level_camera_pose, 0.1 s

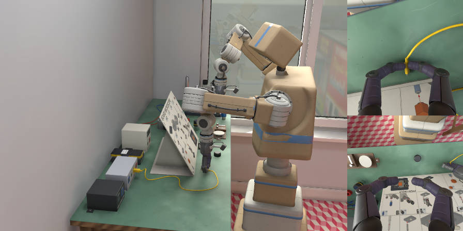R 226 593 1743, 0 100 0, -24 0 -97, 25, tips 0 -21 130, 0 21 130. L 158 785 1519, 5 100 -1, -31 0 -95, 3, tips 0 13 131, 0 -7 127. Base. Camera 785, 0 33 95, 100 -1 0
R557648686500600500476500403025t500500500i500500500 L540696630505600499469500405003t500500500i500500500 B500500500

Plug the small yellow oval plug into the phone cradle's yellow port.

Rt500501500i500499500 L540697629505600499469500405000t500487490i500511496
